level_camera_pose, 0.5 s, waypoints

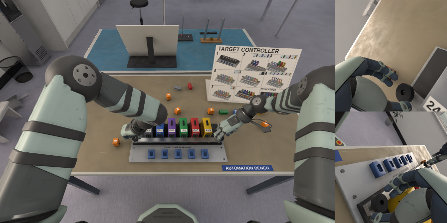R 247 601 318, -6 100 1, -94 -5 -33, 37, tips 13 14 105, 20 64 105, 5 64 106, -8 34 55. L -151 601 317, 7 100 -1, 98 -7 -19, 37, tips 13 -14 105, 20 -64 105, 5 -64 105, -8 -34 55. Base. Head 0 53. Camera 1492, 0 80 60, 100 0 0
R562650330494600501406495467037t500500500i500500500m500500500r500500500 L462650329507600499598493481037t500500500i500500500m500500500r500500500 B500500500 E500500

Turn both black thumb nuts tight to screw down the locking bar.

R560653329494600500436496423021t499509500i500492500m501490500 L463653329507600499594494534023t499492500i500508500m500508500
